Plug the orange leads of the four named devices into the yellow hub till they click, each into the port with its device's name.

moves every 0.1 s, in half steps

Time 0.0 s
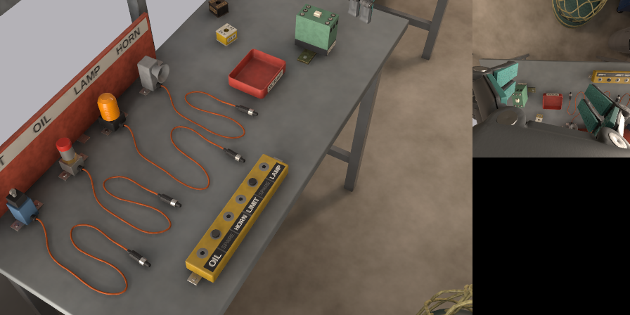C553 R568693493501600500427501432112e682594494

hold
B500500503
B500500512
B500500525
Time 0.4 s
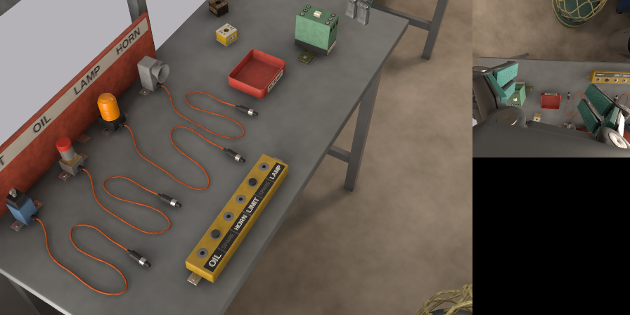C553 R565692491501600500429501430112e680594494

R496500498 B500500537
R495500496 B500500547
B500500557
B500500564
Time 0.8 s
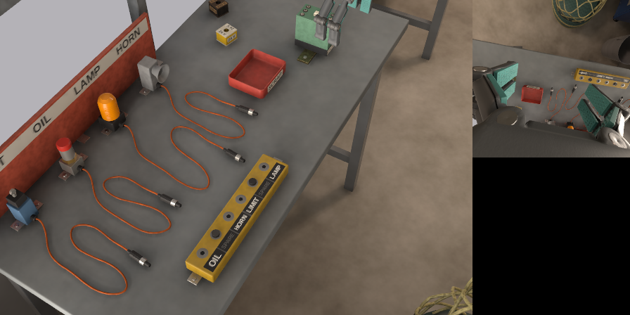C553 R546693475501600500440501420112e660594496

B500500569
R498500497 B500500573
B500500575
B500500576
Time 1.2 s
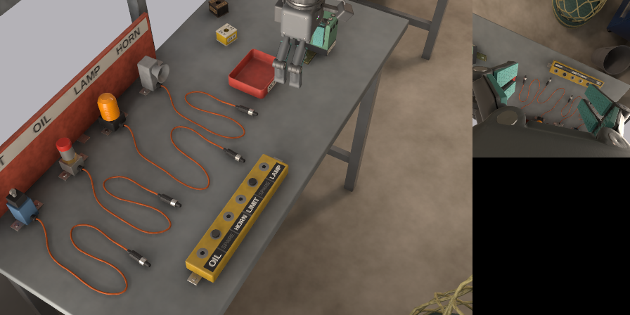C553 R522693447501600501460501408112e630594494

B500500573
B500500569
B500500562
B500500553
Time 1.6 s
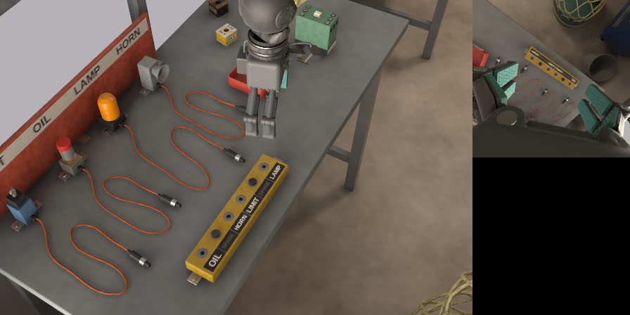C553 R507693418501600501479501402112e602594485

R501498502 B500500543
B500500533
R502500503 B500500521
B500500509
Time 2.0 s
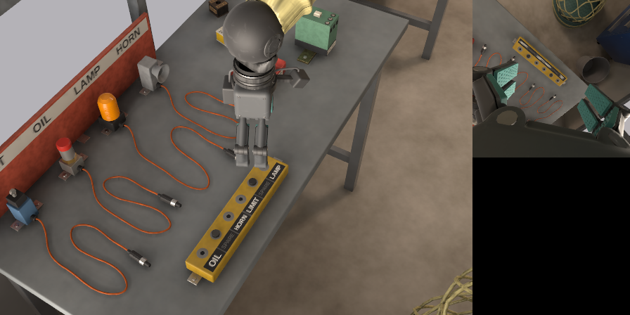C553 R503693405501600501488501401112e589594479

hold
R501498502
hold
hold
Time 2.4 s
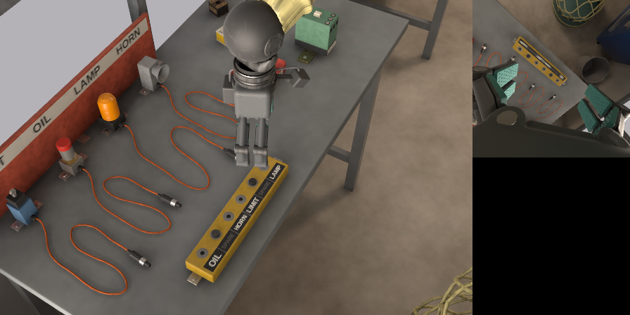C553 R503693406501600501488501401112e589594479

hold
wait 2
R499500496497500500500
R499504491494498499500
R501506487492496499500e497504502
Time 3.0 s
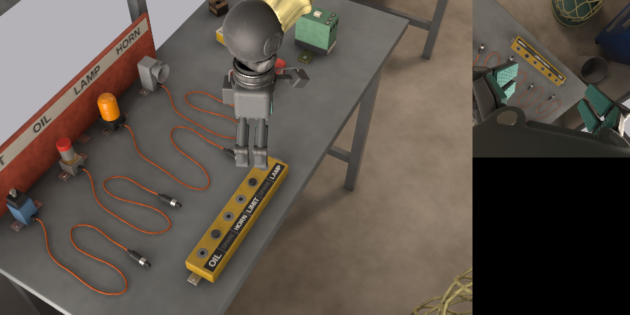C553 R503693405501600499489499401112e588595480

R500508483489494498500e497502502
R499508474484494499500e495508506
R497510468479492498500e491512511
R494510467474492498500e490514514
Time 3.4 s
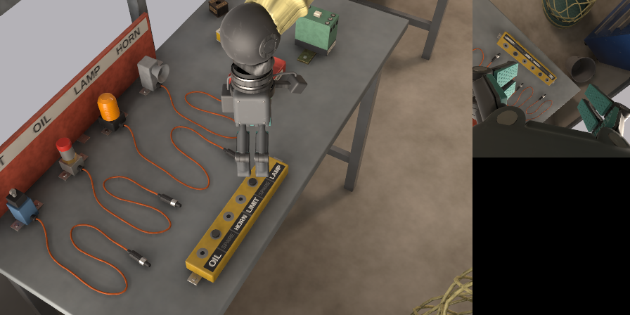C553 R503695400503599487494487401112e587596481

R492508464473492500500e490516517
R491506460470492502500e488520518
R488506455466492504500e488522521
R482502457465494505500e488524521
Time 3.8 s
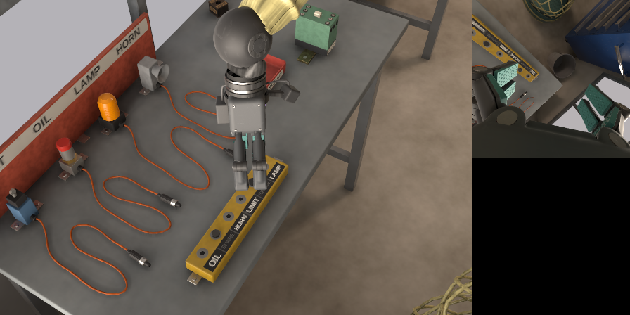C553 R500697391503594465500465406112e584600485

R477498457461496508500e487526524
R470496457461498510500e487530526
R462494463460502513500e485532528
R455492471460506516500e486534529
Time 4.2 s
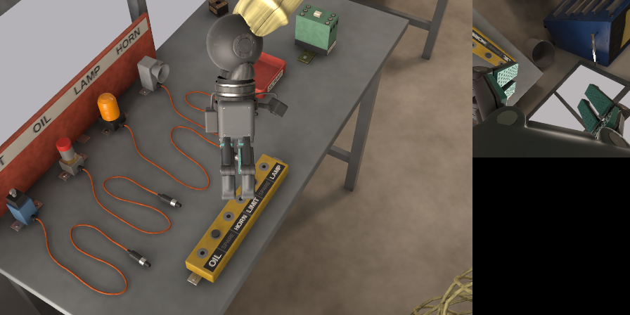C553 R494696382498580440505440420112e581606489

R448490478462510519500e486534529
R440492488465514520500e485538530
R431494500469520522500e486540532
R426502513473524521500e487542531
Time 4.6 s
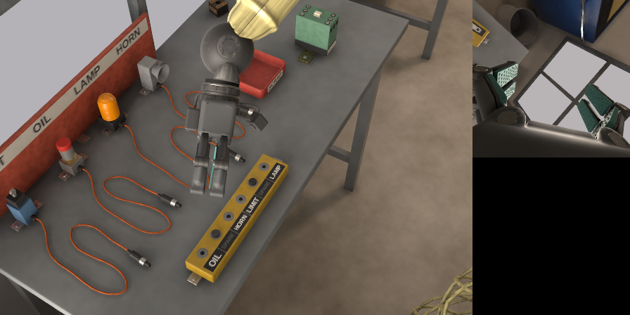C553 R481694378481560422508422438112e577613495

R421508526479528522500e487544531
R419516542483534522500e489544532
R420528556490538517500e491544533
R423542571498540514500e491546533
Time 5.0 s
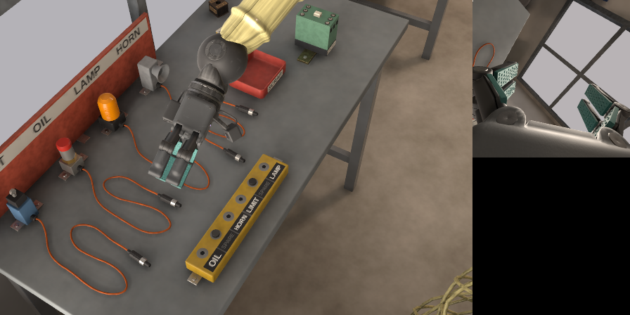C553 R463697387455546423506416446112e574622501

R430556581504540509500e493548532
R441570590510540503500
R454584598515538497500e495548531
R469594602521536492500
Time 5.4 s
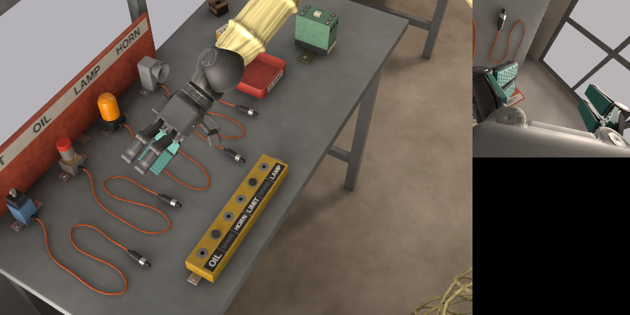C553 R450711405434547441494419442112e573631506

R481612611530536486500e495548528
R492596593534524486500e494538519
R497572576540514487500e491518504
R502558562543508484500e487508495
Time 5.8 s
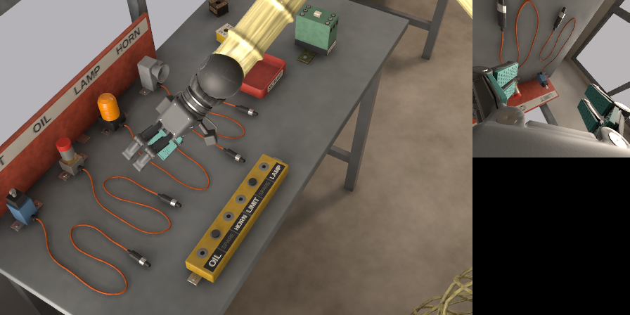C553 R446732426431565468475437426112e571639510

R509552555543504482500e486502490
R516550555542498480500e485502489
R525548556537496476500e489502491
R535548561530500469500e492502496
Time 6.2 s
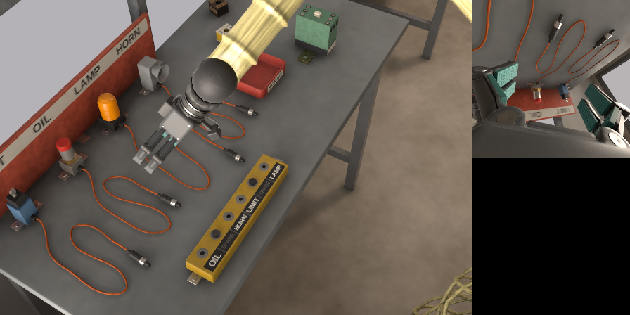C553 R450743439442581490469467411112e569640509

R544544567520508466500e498502501
R549536566510514466500
R551530562504518468500
R551526555500518468500
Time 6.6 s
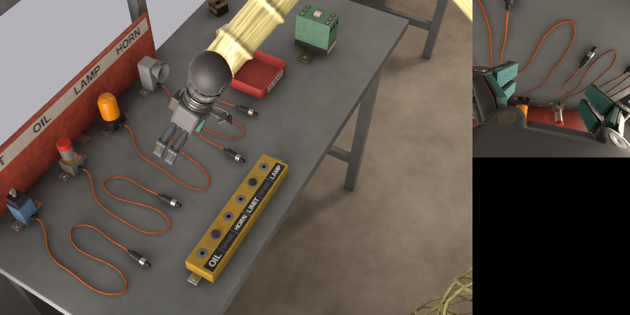C553 R460752453463593502455485412112e570641511

R551522545498514470500e510500508
R550516536498512472500e511496505
R547512528496510473500e509500506
R543508523496508476500e507502507
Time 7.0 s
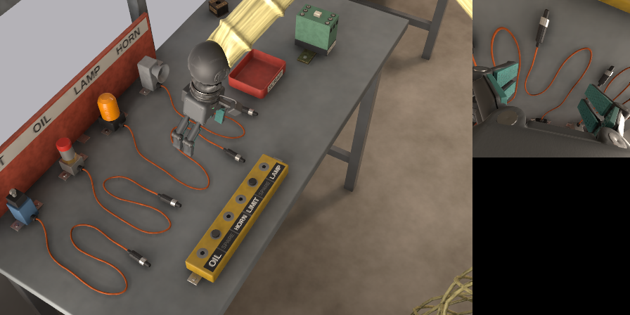C553 R471756462484599502445493417112e573641513

R538506520495508479500e506500505
R535504515493506480500e505500504
R530502511495504482500e505502504
R525502507495504486500e502504503
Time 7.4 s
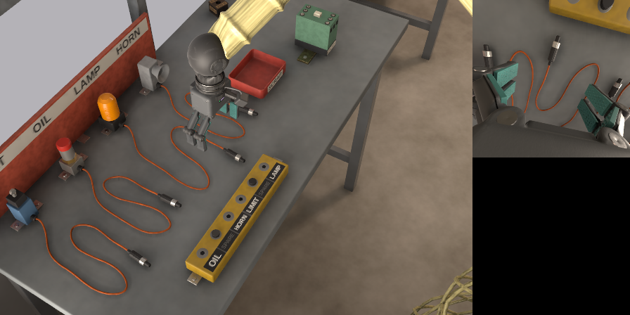C553 R479757466499600498441498420112e574642514

R520502503496504491500e502502503
R514500502497502492500e501500502
R510500503498500494500
R506500501
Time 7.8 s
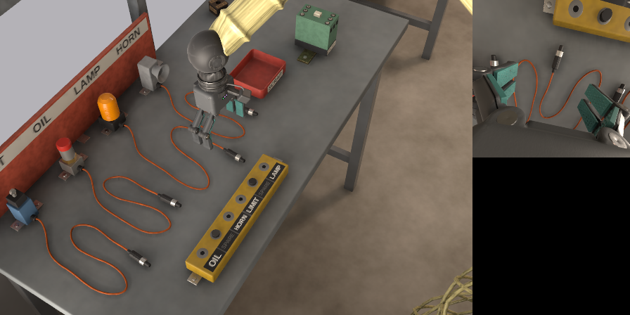C553 R482758467505600496439500421112e575642515

hold
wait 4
R500498497
hold
hold
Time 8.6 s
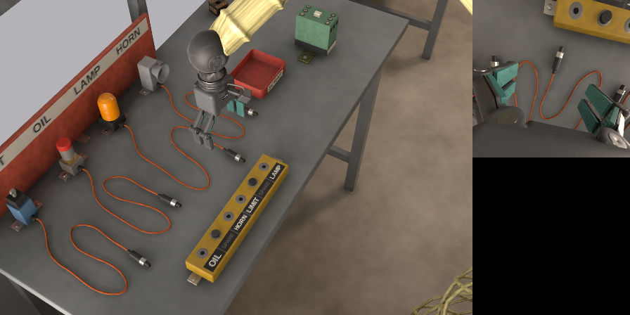C553 R483758466505600496439500421112e575642515

hold
R499512496500502500460
R501528492500502500460
R501544492500500500460
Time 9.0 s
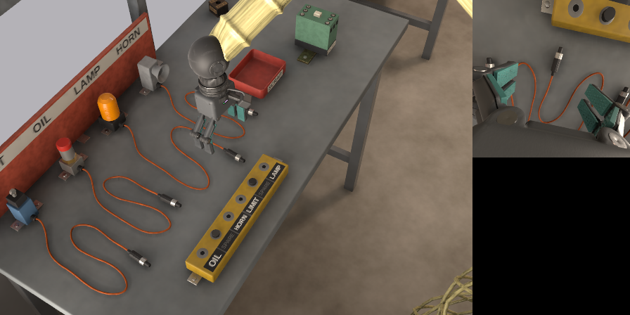C553 R483762465506600496439500421112e574643514

R501550492
R501544494
R500532497
R502520499500500500460
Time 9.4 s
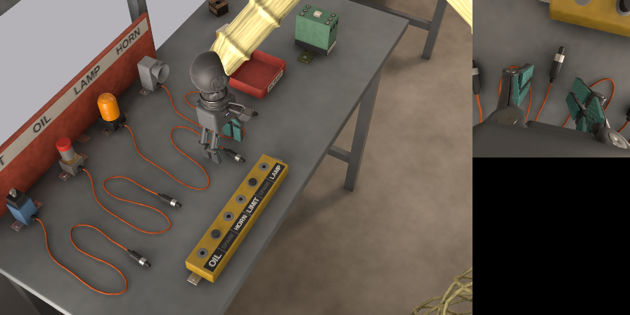C553 R483771465506600496439500421071e570647514

R502510499500500500460
R500504497500500500460
R500500497500500500466
R500504497498500501465
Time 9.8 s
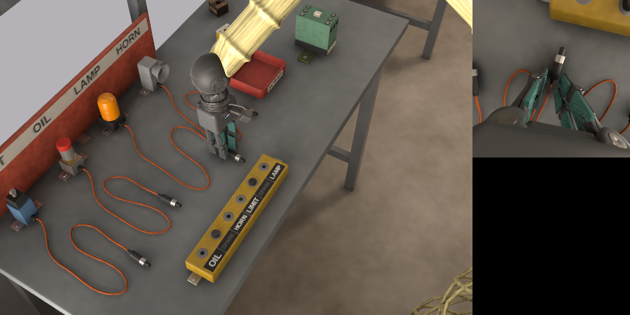C553 R483772465506600496439500421022e569648513

hold
hold
hold
hold
hold
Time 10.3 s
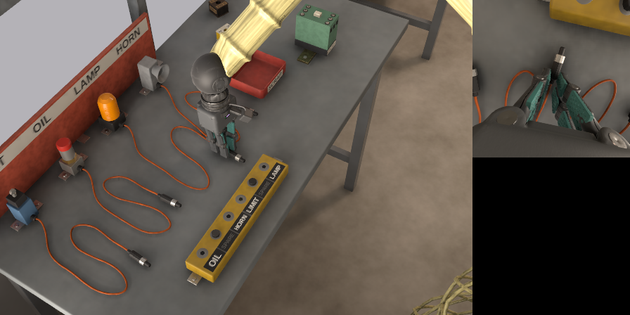C553 R483772465505600496439500421015e570648514

R499492498503500505500
R500480497507500510500e509470491
R504460495513500515500
R507446493518500522500
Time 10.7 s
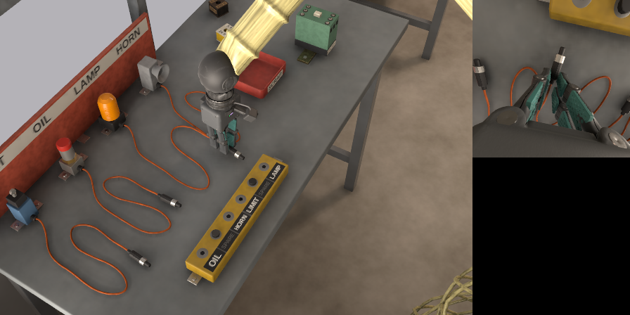C553 R484766464496600503439500421015e572642512

R510438490520500525500
R512438489521500527500
R512442486521500527500
R516446484524500527500
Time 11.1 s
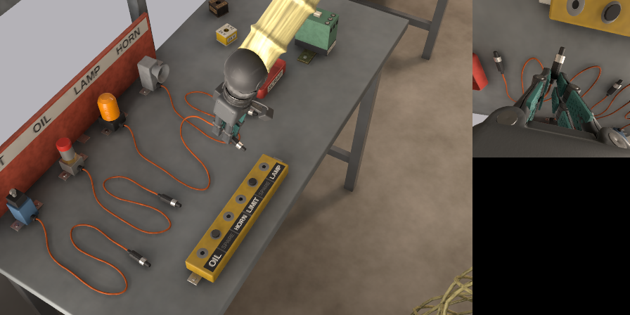C553 R486753462475595518439499421015e579626507

R521450481524500527500
R525456480524500527500
R525464480521500527500
R525470477521500527500
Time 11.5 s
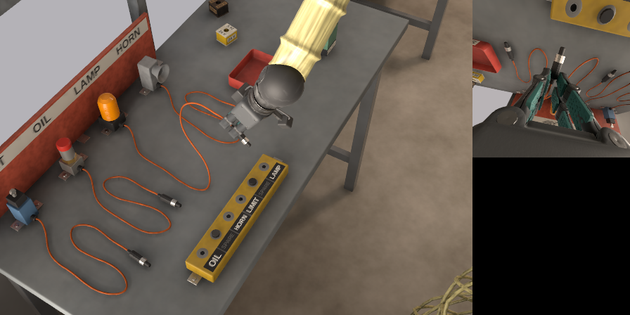C553 R492744458456583534439500421015e582615500

R529476475522500528500
R529480475522500528500
R529486475522500528500
R529492475522502528500
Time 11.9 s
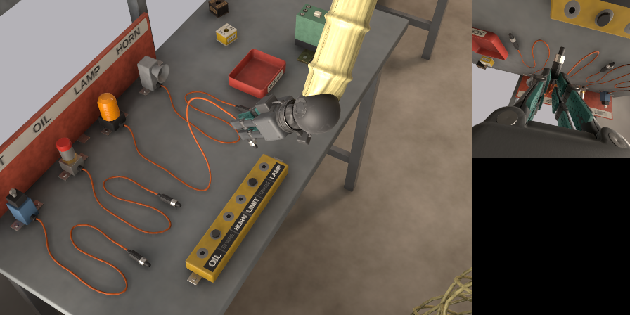C553 R499740452439565546439500421014e578611493

R530500476522502528500e441514461
R528506478524500527500e431524453
R527512479524500527500
R525516480522502528500
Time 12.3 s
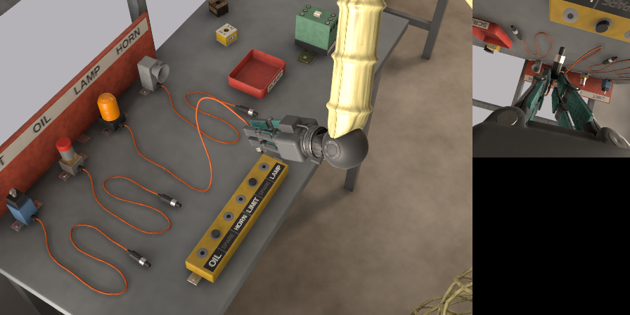C553 R505741448428542555439500420014e563616483

R522518482522502528500
R520522483524500527500
R518526487523500525500e404562409
R516526488520502525500e411556394
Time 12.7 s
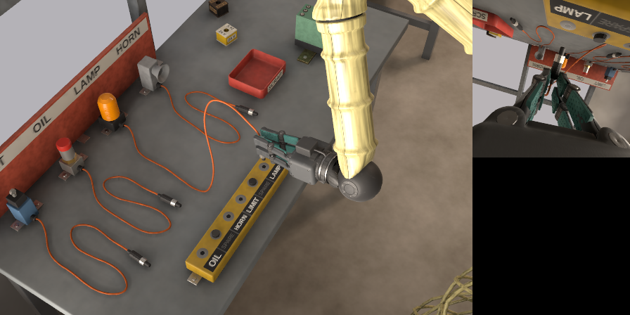C553 R509746444421517559440499420014e543627466

R510520490515502518500e436544408
R507512493511502512500e459530438
R504506499e481516469
hold
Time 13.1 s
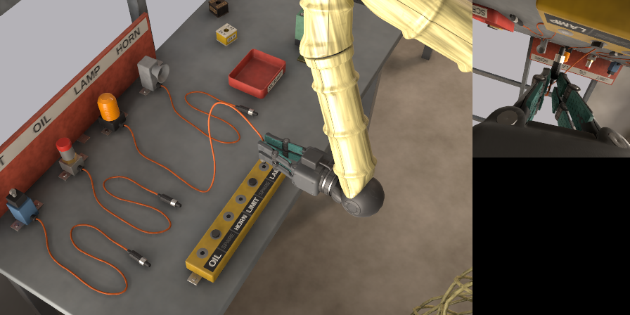C553 R510748443421507561439500421014e533634452

hold
hold
hold
hold
R501506502e495502486
